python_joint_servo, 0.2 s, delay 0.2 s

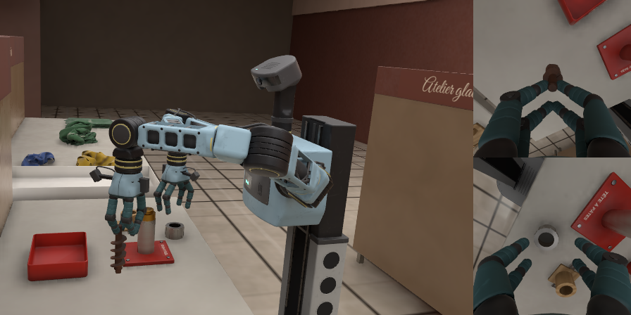R joints 103 46 -91 130 -78 90 -129, 338 -112 106, 1 0 -100, 84 55 1, 66, tips 19 -41 131, 19 41 131, -19 41 131, -19 -41 131. L joints 125 40 -119 84 -63 89 -88, 524 228 176, 0 0 -100, -57 -82 0, 8, tips 19 13 131, 19 -12 131, -19 -4 130, -19 7 130. Torso joints 633. Base. Camera 653 1243 580, -34 -91 -22, -94 33 8
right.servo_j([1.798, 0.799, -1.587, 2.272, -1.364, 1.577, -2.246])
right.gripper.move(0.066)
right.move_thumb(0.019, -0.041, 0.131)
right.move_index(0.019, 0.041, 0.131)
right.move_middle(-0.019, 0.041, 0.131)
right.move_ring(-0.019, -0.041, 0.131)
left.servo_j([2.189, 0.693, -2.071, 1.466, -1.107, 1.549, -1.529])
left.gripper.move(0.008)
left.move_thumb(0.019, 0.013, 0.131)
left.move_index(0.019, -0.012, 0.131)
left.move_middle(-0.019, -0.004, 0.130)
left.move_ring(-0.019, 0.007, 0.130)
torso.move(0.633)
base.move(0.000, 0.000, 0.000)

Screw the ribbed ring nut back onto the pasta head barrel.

right.servo_j([1.737, 0.841, -1.641, 2.333, -1.457, 1.533, -2.234])
right.move_thumb(0.018, -0.041, 0.130)
right.move_index(0.019, 0.042, 0.131)
right.move_ring(-0.019, -0.042, 0.131)
left.servo_j([2.191, 0.694, -2.071, 1.468, -1.108, 1.549, -1.528])
left.gripper.move(0.000)
left.move_thumb(0.018, 0.000, 0.126)
left.move_index(0.020, 0.008, 0.121)
left.move_middle(-0.019, 0.014, 0.121)
left.move_ring(-0.019, -0.011, 0.121)
